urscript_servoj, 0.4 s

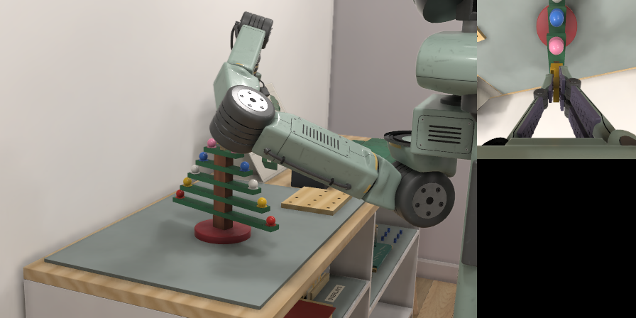R joints -37 110 63 102 79 99 127, 703 -167 277, 32 -11 -94, 31 95 0, 8. Torso joints 609. Base. Camera 26 1264 585, 40 -89 -24, -91 -41 2
servoj([-0.6433, 1.9283, 1.0949, 1.7870, 1.3847, 1.7205, 2.2146])
rq_move(239)
set_torso([0.609])
set_base([0.000, 0.000, 0.0000])

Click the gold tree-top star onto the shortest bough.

servoj([-0.6459, 1.9215, 1.1006, 1.7977, 1.3905, 1.7142, 2.2100])
rq_move(254)
